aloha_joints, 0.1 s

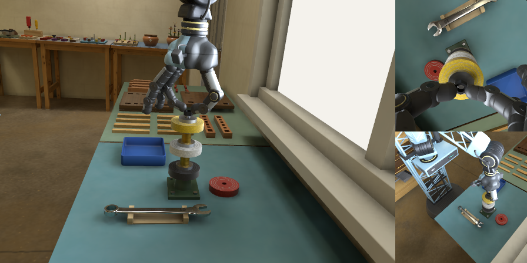R joints 32 30 43 102 -24 58 -131, 700 0 216, 0 0 -100, -87 49 0, 11, tips 0 -18 158, 30 95 176, 0 16 160, -30 95 176. Torso joints 471. Camera 617 -749 441, 14 93 -34, 99 -12 8
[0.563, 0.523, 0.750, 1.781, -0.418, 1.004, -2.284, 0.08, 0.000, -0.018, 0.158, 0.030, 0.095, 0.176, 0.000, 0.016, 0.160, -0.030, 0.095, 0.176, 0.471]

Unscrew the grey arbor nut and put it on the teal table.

[0.605, 0.539, 0.810, 1.777, -0.449, 1.025, -2.503, 0.00, 0.000, -0.013, 0.155, 0.030, 0.095, 0.176, 0.000, 0.005, 0.154, -0.030, 0.094, 0.177, 0.471]
